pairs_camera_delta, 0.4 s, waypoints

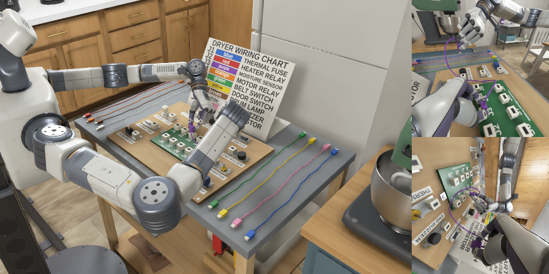R 102 -42 1177, 56 21 80, -70 -40 59, 5, tips 16 30 125, 16 57 126, 6 44 66, -10 42 58, -22 41 52. L -44 -38 1325, -40 91 12, -71 -39 58, 4, tips 15 -33 124, 16 -58 125, 7 -45 62, -10 -42 56, -22 -42 51. Base. Camera 789, -2 -82 -57

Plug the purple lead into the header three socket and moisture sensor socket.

R: position x=+1 y=+0 z=+0 grip=-5 thumb thumb_x=+0 thumb_y=+7 thumb_z=-1 index index_x=+1 index_y=-7 index_z=-2 middle middle_x=+0 middle_y=+0 middle_z=+0 ring ring_x=+0 ring_y=+1 ring_z=+0 little little_x=+1 little_y=+1 little_z=+0 | L: position x=-2 y=+1 z=+0 rotation rx=+15.1 ry=+9.2 rz=-13.5 grip=-4 thumb thumb_x=+1 thumb_y=-14 thumb_z=-4 index index_x=+2 index_y=+13 index_z=-4 middle middle_x=+0 middle_y=+0 middle_z=+0 ring ring_x=+0 ring_y=-1 ring_z=+0 little little_x=+0 little_y=+0 little_z=+0 | base forward=+0 left=+0 turn_left=+0.0
